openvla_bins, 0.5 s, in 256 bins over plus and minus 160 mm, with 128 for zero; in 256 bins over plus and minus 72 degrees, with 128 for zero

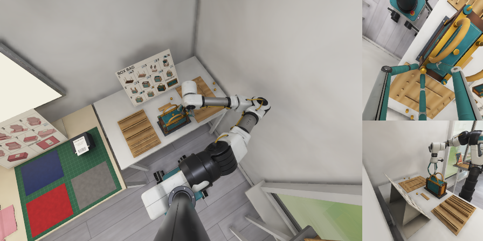R 43 -50 1061, 0 37 93, -58 -76 30, 25, tips 0 -19 200, 17 9 200, -17 10 200. Base. Camera 1117, 0 -36 -93

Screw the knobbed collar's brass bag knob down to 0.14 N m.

127 127 128 128 128 128 33 128 129 128 126 127 128 130 127 128 128 128 128
